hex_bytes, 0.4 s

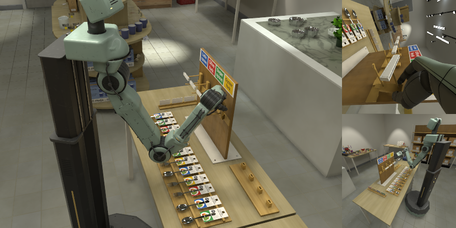R 269 851 1361, 61 71 35, -27 -23 94, 7, tips 19 38 148, 22 75 150, 8 54 76, -14 51 67. Base. Camera 1201, 1 55 83, 100 -2 0

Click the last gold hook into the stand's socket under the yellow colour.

75898888A7D980281AFFF800800800800800800800800800800800800800800800
